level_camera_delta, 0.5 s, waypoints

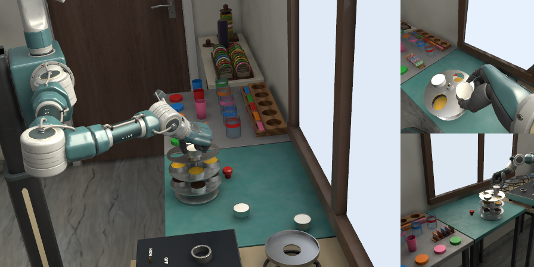R -81 746 1371, -16 88 45, 94 0 34, 29, tips 14 17 124, 15 75 125, 7 45 62, -11 42 56, -22 42 51. Base. Camera 1745, -4 46 89, 100 9 0

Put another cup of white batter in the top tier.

R500512501500500500484t501512499i501488498m500499501r500500500l500500500
